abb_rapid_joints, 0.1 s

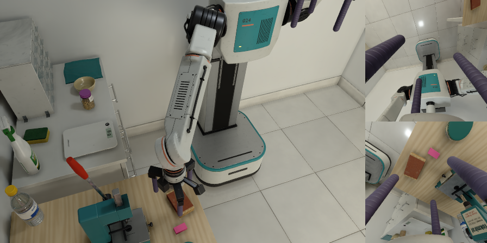R joints 123 16 -27 64 36 -71 -102, 673 -556 169, -1 0 -100, 100 -8 -1, 116. L joints 152 -1 59 59 24 -131 98, 510 -72 615, 0 0 -100, 0 -100 0, 116. Torso joints 718. Camera 1121 -681 1011, -65 22 -73, 32 95 0
T_ROB_R: MoveAbsJ [123.3,15.6,-26.9,64.3,35.9,-70.7,-101.8], vmax, fine, tool0;
T_ROB_R: g_MoveTo 116.0;
T_ROB_L: MoveAbsJ [152.4,-1.0,59.4,58.8,23.8,-131.2,98.0], vmax, fine, tool0;
T_ROB_L: g_MoveTo 116.0;
Set_torso [717.7];

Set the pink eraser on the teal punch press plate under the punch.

T_ROB_R: MoveAbsJ [116.7,17.5,-23.6,59.0,34.7,-68.3,-107.6], vmax, fine, tool0;
T_ROB_L: MoveAbsJ [152.4,-1.0,59.4,58.8,23.9,-131.3,98.1], vmax, fine, tool0;
